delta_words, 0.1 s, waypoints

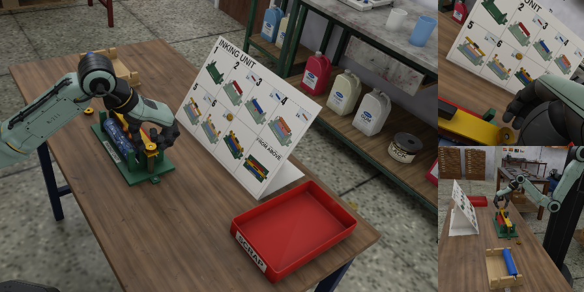R -92 661 745, 0 100 0, 92 0 40, 33, tips 20 28 148, 31 80 150, 8 81 150, -14 49 73. Camera 776, 8 66 75, 99 -12 0

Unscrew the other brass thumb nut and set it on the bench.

R right 2 near 1 tipaway 0 close 1t500502499i500501500m500501500r500500505
